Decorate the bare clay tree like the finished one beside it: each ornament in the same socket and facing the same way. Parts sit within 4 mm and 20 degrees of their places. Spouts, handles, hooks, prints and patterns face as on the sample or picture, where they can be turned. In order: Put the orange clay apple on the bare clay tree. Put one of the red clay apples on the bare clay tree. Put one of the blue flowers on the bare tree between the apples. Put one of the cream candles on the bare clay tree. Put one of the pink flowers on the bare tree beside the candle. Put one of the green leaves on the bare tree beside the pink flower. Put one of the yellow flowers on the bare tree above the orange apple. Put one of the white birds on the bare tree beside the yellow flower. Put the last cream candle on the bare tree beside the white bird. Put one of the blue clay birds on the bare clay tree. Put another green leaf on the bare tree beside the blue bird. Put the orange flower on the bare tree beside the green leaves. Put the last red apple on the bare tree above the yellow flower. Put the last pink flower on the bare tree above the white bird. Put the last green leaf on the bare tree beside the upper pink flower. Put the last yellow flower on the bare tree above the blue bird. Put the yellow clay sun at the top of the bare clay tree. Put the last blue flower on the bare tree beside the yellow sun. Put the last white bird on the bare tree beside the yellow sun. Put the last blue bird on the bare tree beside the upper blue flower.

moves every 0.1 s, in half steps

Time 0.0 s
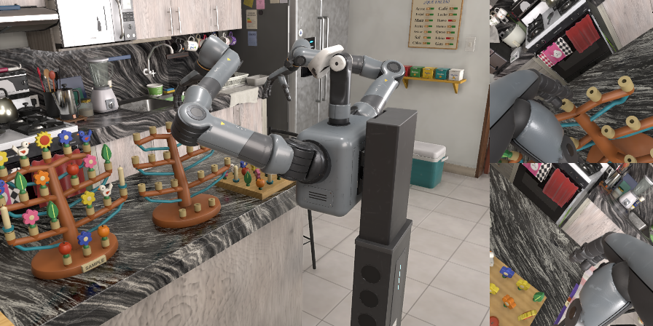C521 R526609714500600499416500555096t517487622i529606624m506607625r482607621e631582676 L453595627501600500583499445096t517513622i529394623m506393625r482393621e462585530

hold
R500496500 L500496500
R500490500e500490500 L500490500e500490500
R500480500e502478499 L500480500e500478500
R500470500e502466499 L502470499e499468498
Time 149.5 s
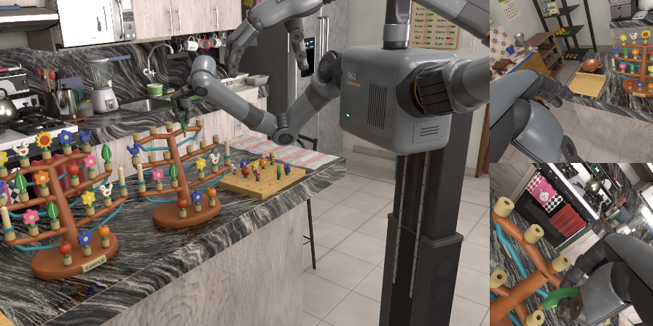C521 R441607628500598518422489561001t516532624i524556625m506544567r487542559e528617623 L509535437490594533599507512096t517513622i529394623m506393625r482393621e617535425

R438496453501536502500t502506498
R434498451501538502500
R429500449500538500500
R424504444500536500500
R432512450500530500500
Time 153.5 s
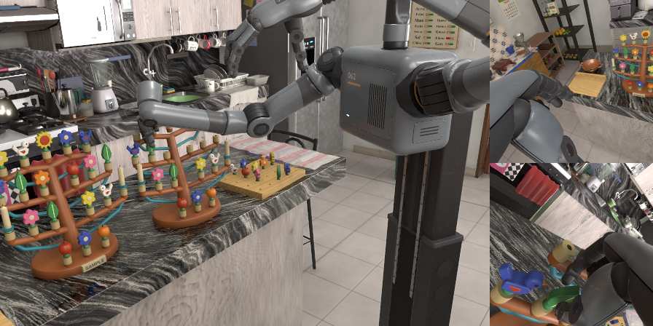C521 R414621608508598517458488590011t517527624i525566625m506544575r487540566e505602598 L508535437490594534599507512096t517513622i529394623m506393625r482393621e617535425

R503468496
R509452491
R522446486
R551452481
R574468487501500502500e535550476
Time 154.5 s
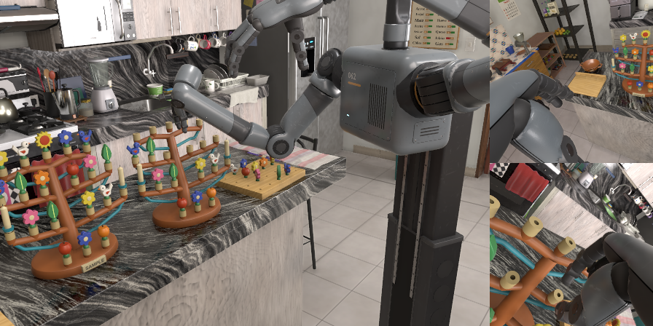C521 R441611617505599515459488590011t517527624i525566625m506544575r487540566e521619593 L509535437490594534599507512096t517513622i529394623m506393625r482393621e617535425

R567530578499500503500e560542525
R566528576e560538534
R566528576499502503500e562532533
R565530579e565528543
R563530580499500503500e567524544
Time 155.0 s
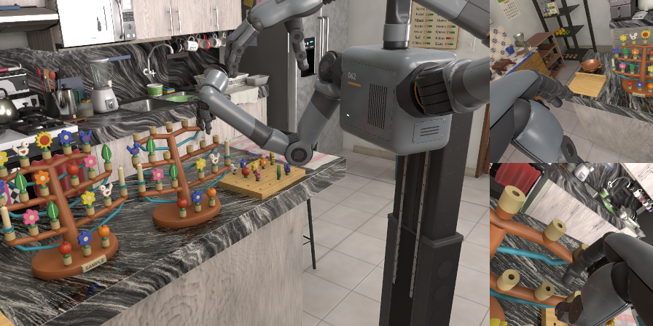C521 R461620641502599514459488591011t517527624i525566625m506544575r487540566e538629602 L509535437490594534599507512096t517513622i529394623m506393625r482393621e617535425

R561530579499500503500
R561530579499500503500
R561530579499500503500
R561530579500500504500
R561532579500502504500e568506528
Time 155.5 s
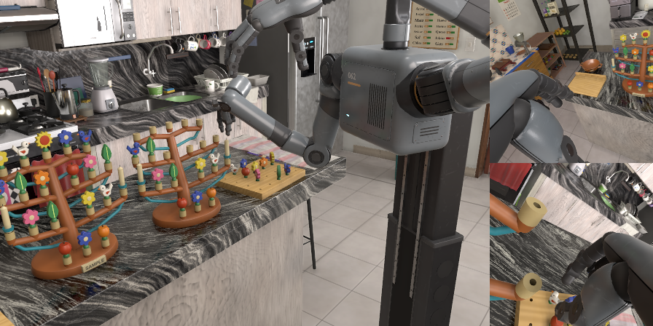C521 R477628662499599513460488591011t517527624i525566625m506544575r487540566e555633609 L508535437490594534599507512096t517513622i529394623m506393625r482393621e617535425

R561534579499502503500e581498553
R559534580499500503500e586490559
R560534582499500503500e588484554
R559534580498500505500e575484533
R557536576e559488515
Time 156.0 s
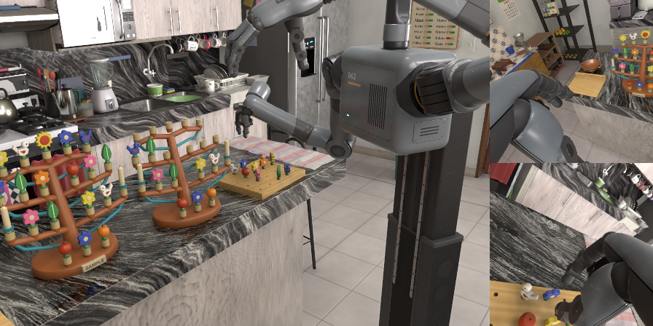C521 R493638684496599511460488591011t517527624i525566625m506544575r487540566e577631622 L509535438490594534599507512096t517513622i529394623m506393625r482393621e617535425

R557538576499500503500e563480522
R557540576499500503500e564476528
R558544578e552480518
R554548576500502504500e537486506
R553556572
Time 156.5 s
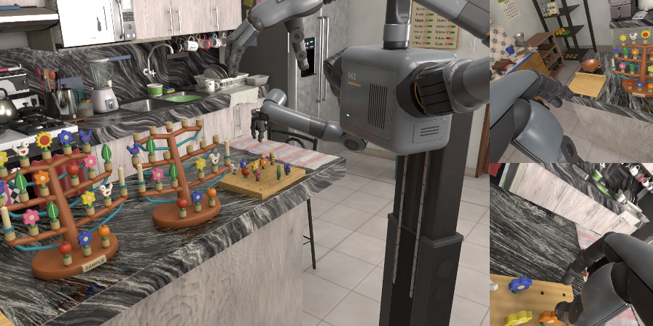C521 R508650705493599510461488591011t517527624i525566625m506544575r487540566e591626627 L509535438490594534599507512096t517513622i529394623m506393625r482393621e617535425

R545562562499500503500
R531570543
R516570523501500502500
R506562508
R501542502
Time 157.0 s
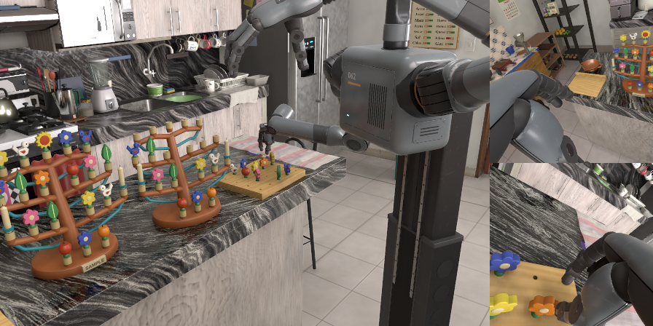C521 R514667713492599510461488591011t517527624i525566625m506544575r487540566e593626625 L508535437490594534599507512096t517513622i529394623m506393625r482393621e617535425

R499520498
hold
R502500499
hold
R498502501
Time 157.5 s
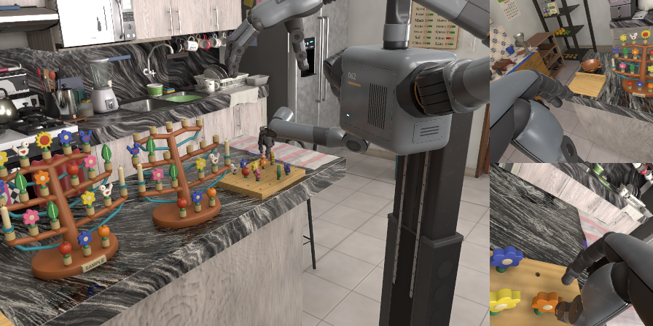C521 R514669713492599510461488591011t517527624i525566625m506544575r487540566e593626624 L509535437490594534599507512096t517513622i529394623m506393625r482393621e617535425

R494508501501500502500
R494516501501498502500
R496524500501498502500
R496528500
R497530499
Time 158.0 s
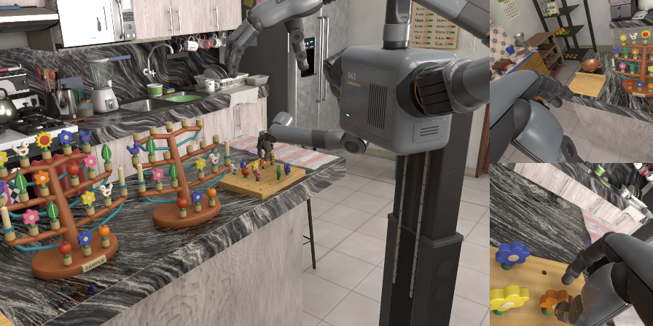C521 R512673713491599511461487591011t517527624i525566625m506544575r487540566e591627624 L509535437490594534599507512096t517513622i529394623m506393625r482393621e617535425

R500528500
R500522500
R500514500
R500508500
hold
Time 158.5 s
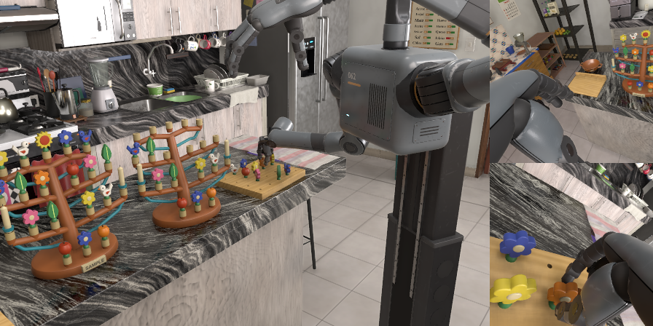C521 R512679713491599511461487591011t517527624i525566625m506544575r487540566e590628623 L509535437490594534599507512096t517513622i529394623m506393625r482393621e617535425

hold
Rt500501500i500497499
Rt500505500i500493499
hold
Rt500505500
Rt499500500i500500501
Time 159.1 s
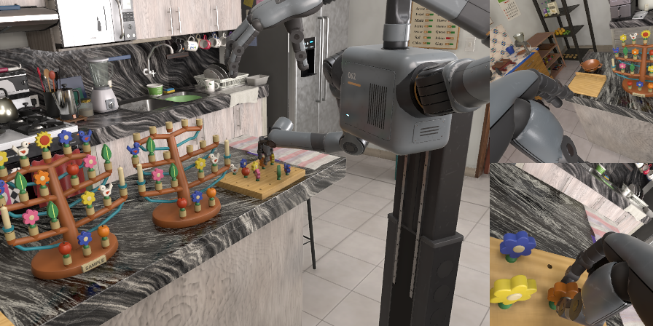C521 R512679713491599511461486591004t517531624i525560625m506544575r487540566e590628623 L509535437490594534599507512096t517513622i529394623m506393625r482393621e617535425

Rt500503499i500497499m500500499r500500499
Rt501504498i500495498m500500497r500500497
Rt501506499i499494498
Rt501506499m500500497r500500497
Rm500500497r500500497
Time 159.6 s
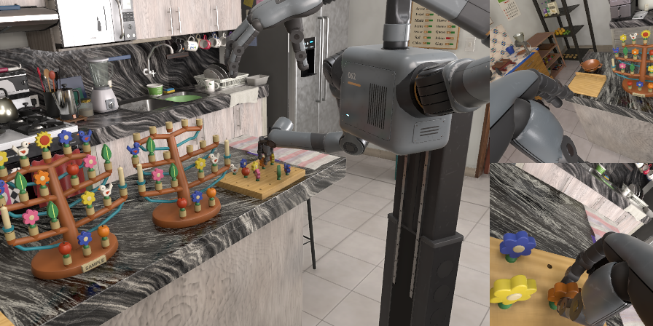C521 R512679713491599511461486591003t517532623i525559625m506544572r487540563e590628623 L509535437490594534599507512096t517513622i529394623m506393625r482393621e617535425

Rm500500497
R500492500m500500497r500501498
R500478500
R500460500
R500446500
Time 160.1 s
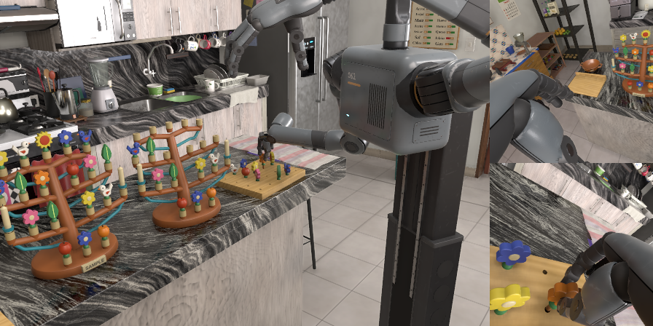C521 R512673713491599511461486591003t517532624i525559625m506544568r487541560e591627623 L508535437490594533599507512096t517513622i529394623m506393625r482393621e617535425

R502428499
R502410499
R498398496e516482528
R495394494
R487398484
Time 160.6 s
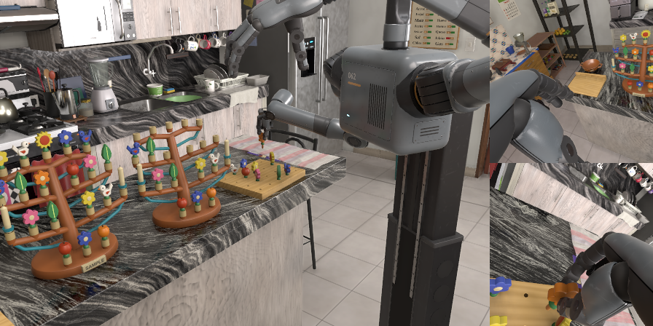C521 R512647712491599511461486591003t517532624i525559625m506544568r487541560e594623629 L509535437490594534599507512096t517513622i529394623m506393625r482393621e617535425

R479400477500498500500
R470408464
R462416452
R453428443e468494525
R447438435
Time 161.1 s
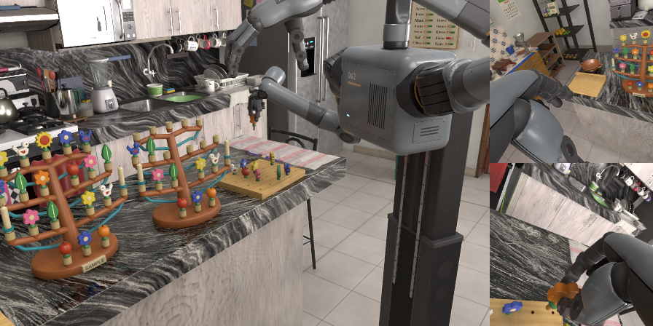C521 R502625700490599511460486591003t517532624i525559625m506544568r487541560e589622635 L509535437490594533599507512096t517513622i529394623m506393625r482393621e617535425

R442450431
R439460425
R437468425
R435472421e441500512
R434476419500498500500e439498509
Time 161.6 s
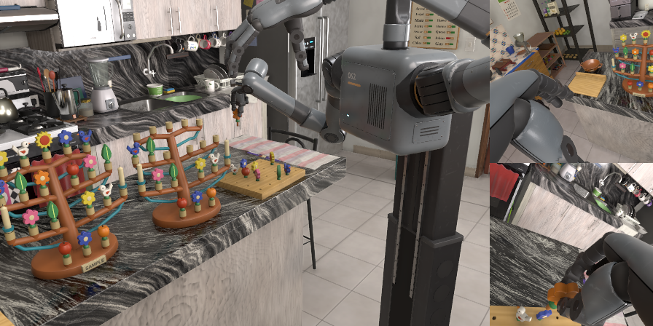C521 R485615679491599511460486590003t517532624i525559625m506544568r487541560e574622639 L508535437490594533599507512096t517513622i529394623m506393625r482393621e617535425

R434480419e435498504
R435484421e430496500
R435488421e427496494
R432490420e427494490
R432492420e426492486
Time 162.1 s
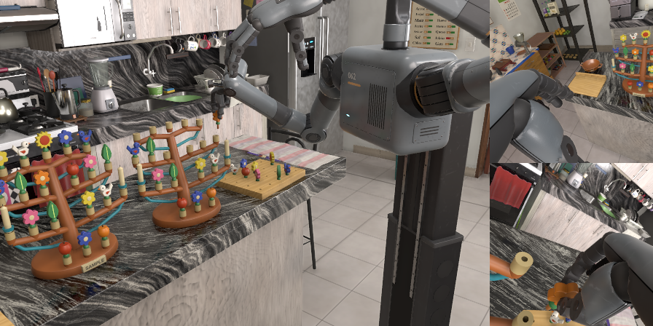C521 R467611657491599511459486590003t517532624i525559625m506544568r487541560e556621638 L509535437490594533599507512096t517513622i529394623m506393625r482393621e617535425

R432492420497498499500
R433494422
R432496420
R432498420
R430498421
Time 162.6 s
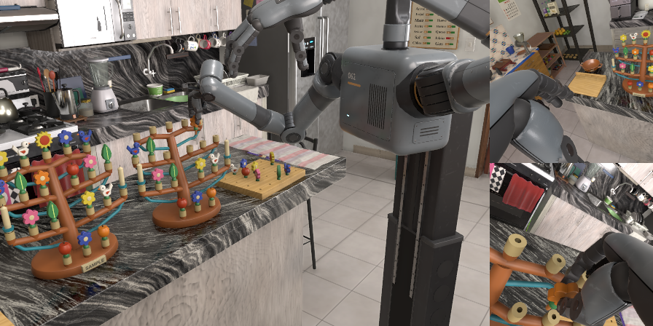C521 R449610636491599510458487590003t517532624i525559625m506544568r487541560e535618630 L509535437490594533599507512096t517513622i529394623m506393625r482393621e617536425

R430500421e435480461
R430504424
R428506429
R432514447
R443524468
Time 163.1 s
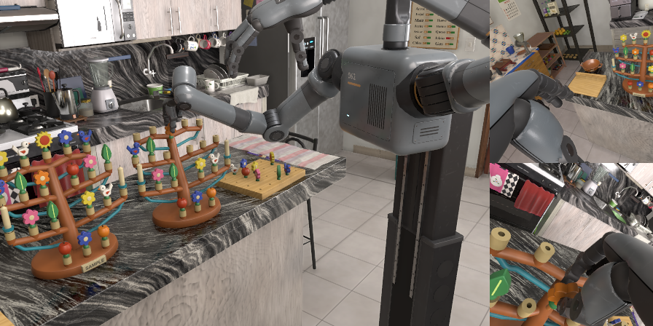C521 R430613618491599511458487590003t517532624i525559625m506544568r487541560e519612618 L508535437490594533599507512096t517513622i529394623m506393625r482393621e617535425

R463530490
R482530505
R496520509t502505499m500500499r500500499
R501508506
R500500500501498502500
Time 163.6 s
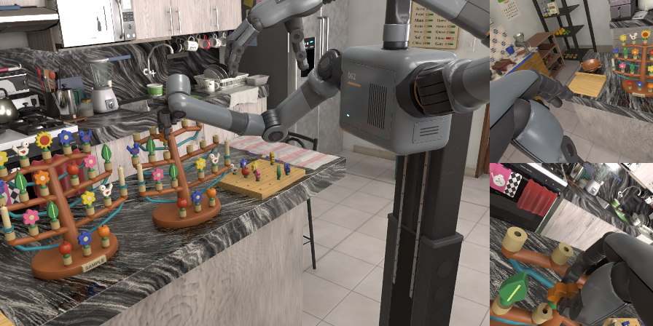C521 R426618618491599510458487590003t517532624i525559625m506544567r487541559e518612616 L509535438490594533599507512096t517513622i529394623m506393625r482393621e617535425

hold
hold
R503502501
R505504502
R505506502
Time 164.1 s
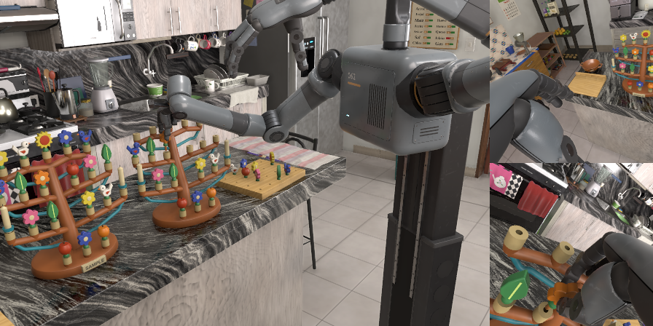C521 R426619618490599511458486590003t517532624i525559625m506544567r487541559e519613617 L508535437490594534599507512096t517513622i529394623m506393625r482393621e617535425

R503508501
R500510500
R499514498
R500516500
R500516500
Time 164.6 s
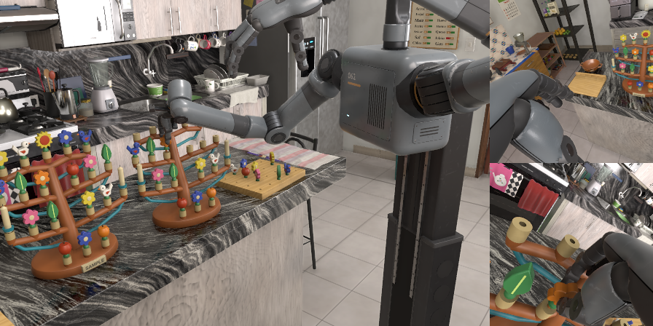C521 R426622618491599511458486590003t517532624i525559625m506544567r487541559e520614617 L508535437490594534599507512096t517513622i529394623m506393625r482393621e617535424

R500514500
R500512500
R503508501
hold
R500500500
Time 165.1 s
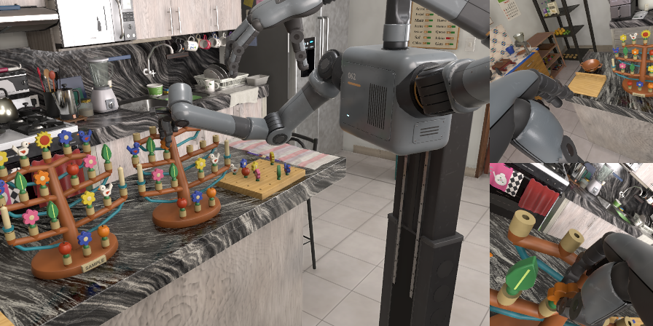C521 R427624618490599511458486590003t517532624i525559625m506544567r487541559e521615617 L508535437490594534599507512096t517513622i529394623m506393625r482393621e617535425

hold
hold
Rt501502499i500498499
R502500499t500499500i500501500
Rt500499500
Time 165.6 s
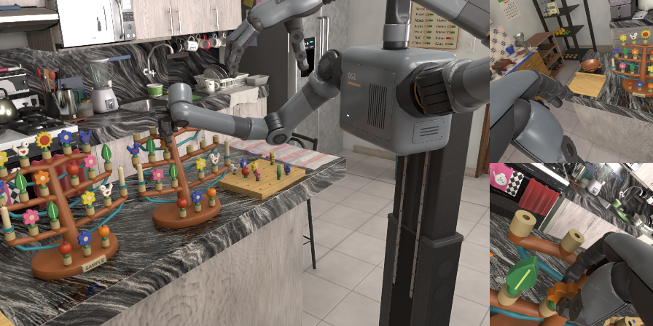C521 R426624618490599511458486590004t517531624i525560625m506544567r487541559e521615616 L508535437490594534599507512096t517513622i529394623m506393625r482393621e617535425

Rt500498500i500502500
Rt500498500i500502500
Rt500496500i500504500
Rt500494500i501507500m500500504r500499503
Rm500500506r500499505
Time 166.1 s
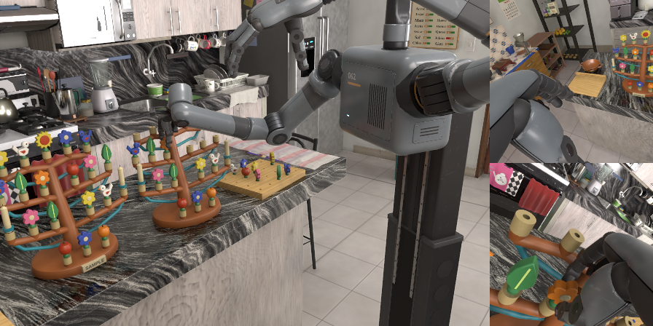C521 R427625618490599511458486590013t517526624i525566625m506544569r487541561e521615616 L508535437490594534599507512096t517513622i529394623m506393625r482393621e617535425

Rm500500506r500499505
Rm500500504r500500504
hold
hold
R500490500m500500501r500500501
R502476499e491490505
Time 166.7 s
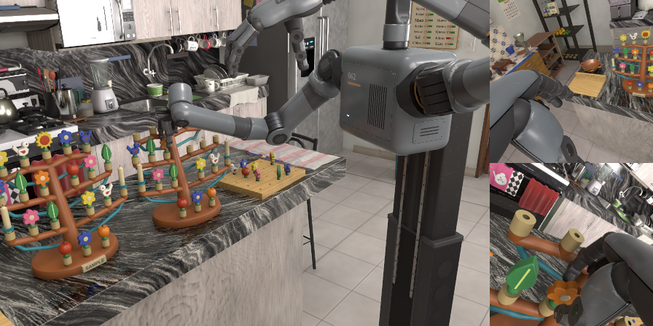C521 R427624618490599511458486590016t517524624i525569625m506544574r487540566e521615616 L509535437490594534599507512096t517513622i529394623m506393625r482393621e617535425

R504458495e487484505
R509442491e482482500
R530438493
R556444500503500501500e513514498
R574468523505500504500e538536501
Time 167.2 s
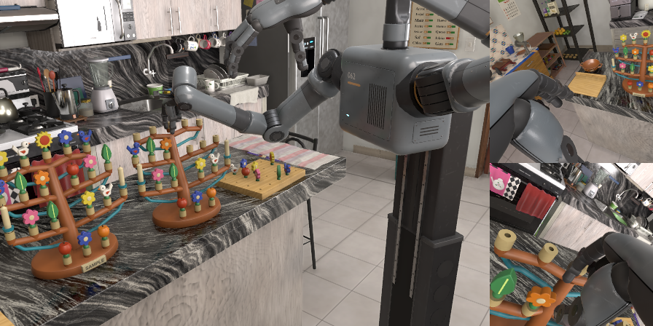C521 R433610616490599511458485589016t517524624i525569625m506544575r487540567e520613617 L508535437490594534599506512096t517513622i529394623m506393625r482393621e617535425

R579500549505502504500
R580522569506502504500
R577530575506500504500
R570534576506500504500
R566536576507502505500
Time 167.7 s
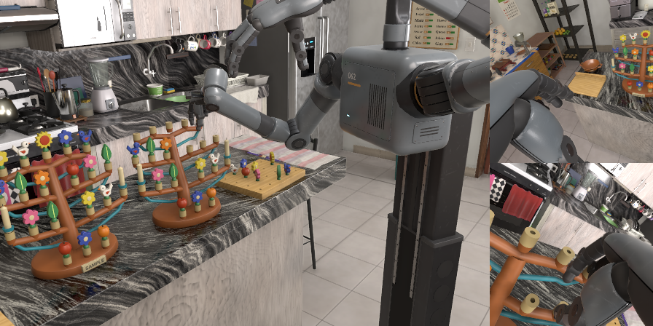C521 R453614634485598516459479589016t517524624i525569625m506544575r487540567e541623626 L509535438490594534599507512096t517513622i529394623m506393625r482393621e617536424

R565538575507502505500e605514538
R564538573507500505500e609506534
R565540575508500507500e612502526
R565542575508500507500e614498516
R562542576507500505500e606492509
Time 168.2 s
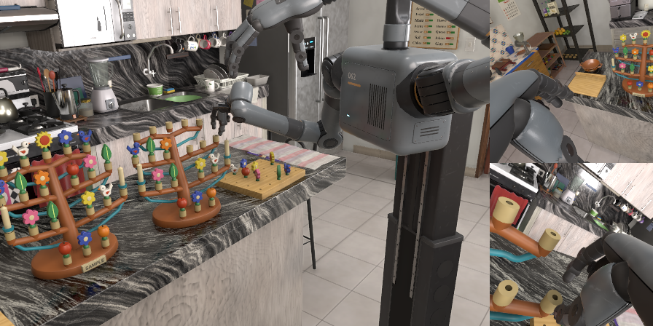C521 R471625654479595523461471587016t517524624i525569625m506544575r487540567e571625634 L509535437490594534599507512096t517513622i529394623m506393625r482393621e617536424

R553542578507502505500e595486505
R537544582507502505500e574484505
R523544589507500505500e555484506
R530546586507500505500e555484501
R549550574506500508500e567482490
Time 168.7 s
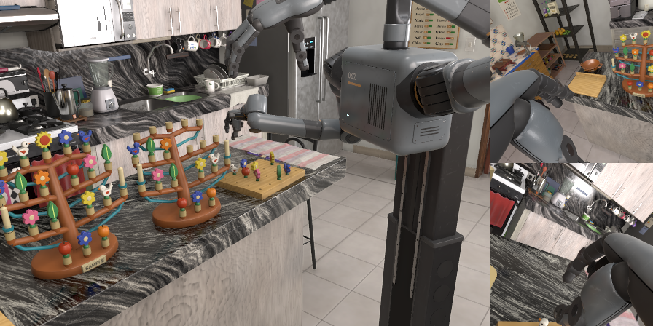C521 R481636677475592529463463585016t517524624i525569625m506544575r487540567e590621635 L508535437490594534599507512096t517513622i529394623m506393625r482393621e617535425

R569552559506500508500e576482477
R579554545507500505500e576482468
R569566534506500504500e560490463
R551580530505500504500e538494469
R516584514505500504500e509500491
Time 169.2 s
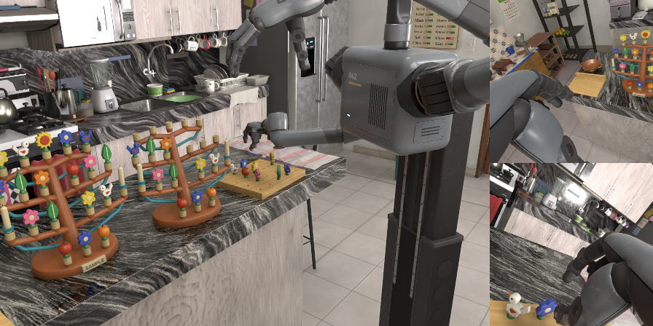C521 R498653690470589533465457583016t517524624i525569625m506544575r487540567e607617628 L509535437489594534599507512096t517513622i529394623m506393625r482393621e617535425

R480580497505500504500e479516495
R468566490e466526490
R472548490e469522489
R487528493e481512494
hold
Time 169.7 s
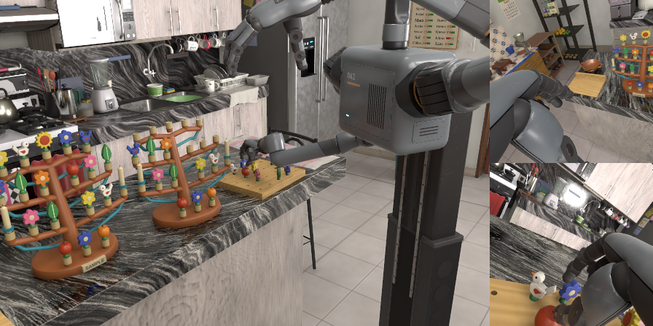C521 R493669688468588535466455582016t517524624i526569625m506544575r487540567e601622626 L508535437490594533599507512096t517513622i529394623m506393625r482393621e617535425

R502500499
hold
hold
hold
hold
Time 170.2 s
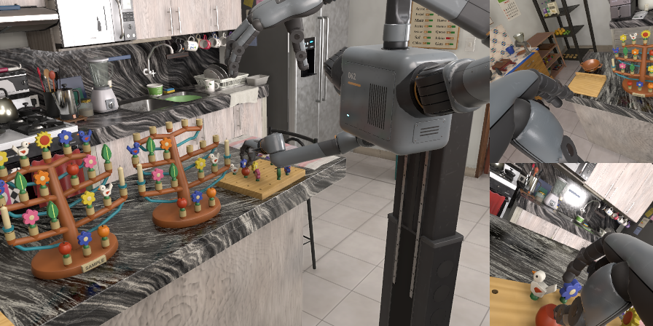C521 R493669688468588535466455582016t517524624i525569625m506544575r487540567e601622626 L508535437490594533599507512096t517513622i529394623m506393625r482393621e617535425

R500500500
hold
hold
R498500501
R498500501
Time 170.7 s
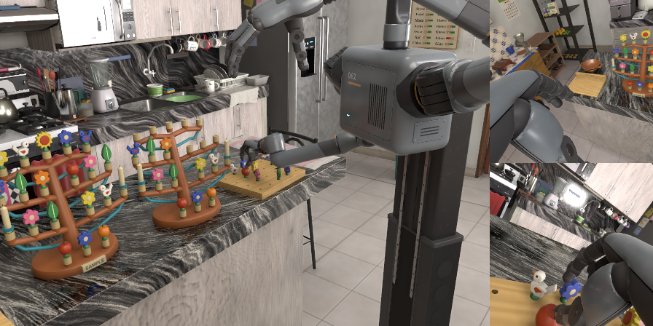C521 R493669688468588535466455582016t517524624i525569625m506544575r487540567e601622626 L509535437490594534599507512096t517513622i529394623m506393625r482393621e617535425

Rt500496500i501504500
R502502499t500492500i501508500
R502506499
R501512497500502500500
R499518498
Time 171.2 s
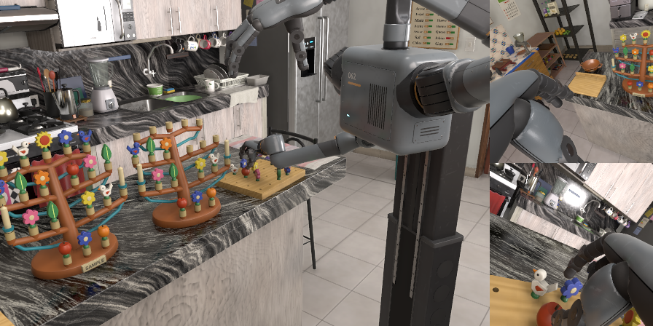C521 R493670688468588535466455582026t517517624i526576625m506544575r487540567e601622626 L509535437490594534599507512096t517513622i529394623m506393625r482393621e617535425

R500524500
R500528500
R500530500
R500528500
R500522500
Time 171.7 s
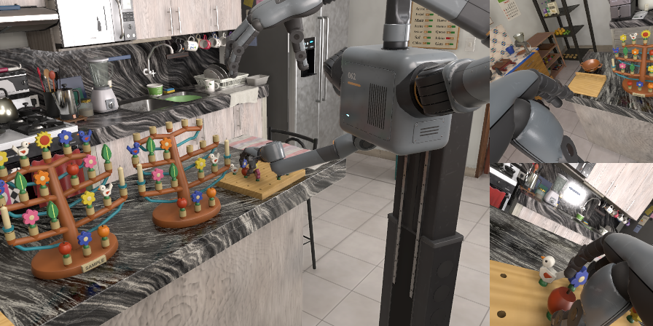C521 R493678688468588536466455583027t517516624i526577625m506544575r487540567e598624624 L509535437490594534599507512096t517513622i529394623m506393625r482393621e617535425

R500514500
R500506500
hold
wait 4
R502500499
hold
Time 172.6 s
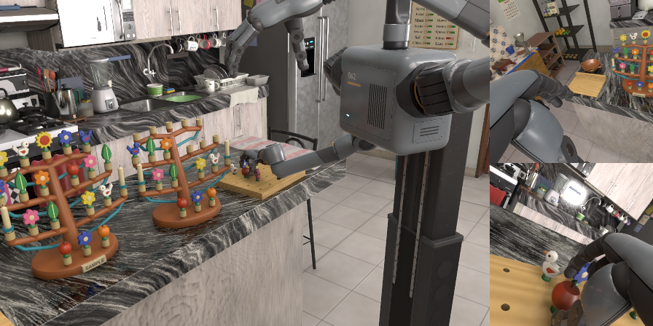C521 R493680688468588535466455583027t517516624i526577625m506544575r487540567e598625623 L509535437490594534599507512096t517513622i529394623m506393625r482393621e617535425

hold
Rt500503500i500499500
Rt500506500i500496500e502494513
Rt500506500
R501500502t500505500i500496500e502494513
Rt500504500i500496500
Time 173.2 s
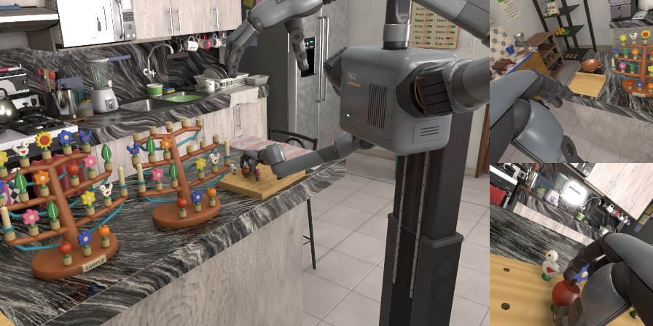C521 R493680688469588535466455583020t517522624i526573625m506544575r487540567e598624625 L509535437490594534599507512096t517513622i529394623m506393625r482393621e617535425

Rt500504500i500496500
Rt500499500i500501500
Rt500503499i500497499m500500499r500500499
Rt500504499i499495499m500500497r500500497
Rt500505499
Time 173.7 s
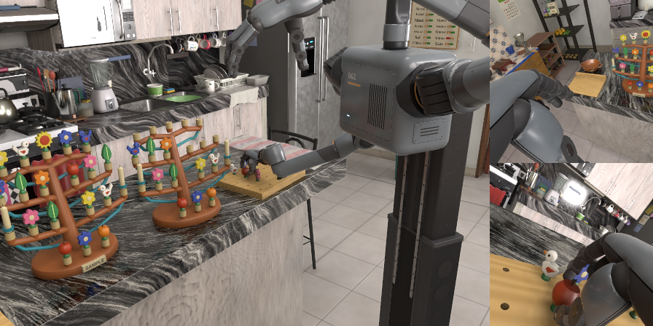C521 R493680688469588535466455583017t517523623i526571625m506544574r487540565e599623626 L509535437490594534599507512096t517513622i529394623m506393625r482393621e617535425

Rm500500497r500500497
Rm500500497r500500497
Rt501505499m500500497r500500497
R500492500m500500497r500501498
R500480500
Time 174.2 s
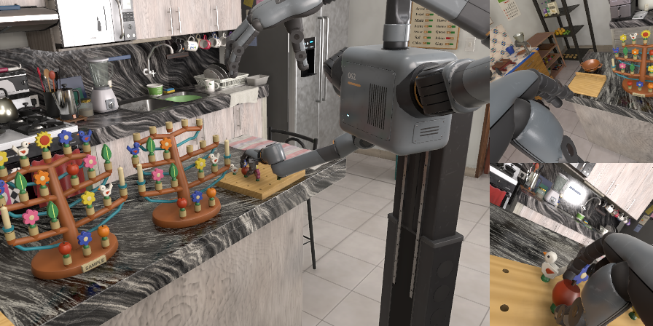C521 R493679688469588535466455583017t516524623i526571625m506544568r487541561e599623626 L508535437490594534599507512096t517513622i529394623m506393625r482393621e617535425

R500464500
R500448500
R495430503e513484520
R488412508e508480529
R476406515e494482537
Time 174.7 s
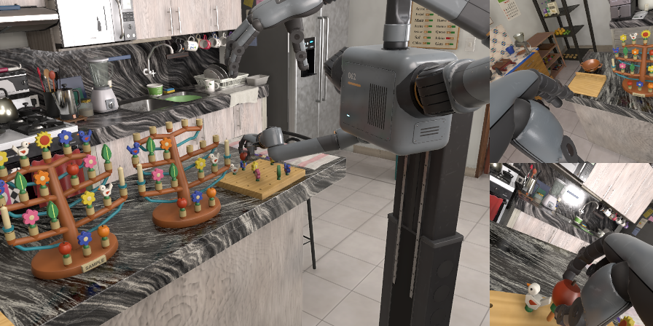C521 R492661689468588535466455583017t516524623i526571625m506544568r487541560e602620630 L509535437490594534599507512096t517513622i529394623m506393625r482393621e617535425

R465406520e478486540
R455410521e464488543
R446412521e451490545
R441416517e443490543
R437416510e435490540
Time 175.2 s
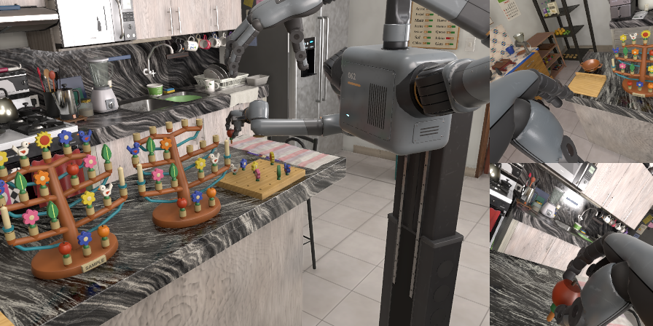C521 R478637694469588535466455583017t516524623i526571625m506544568r487541560e591617641 L508535437490594534599507512096t517513622i529394623m506393625r482393621e617535425

R441418494e436492533
R448420473e440494524
R471430447e461498511
R498444422e484504499
R518460408e500510491
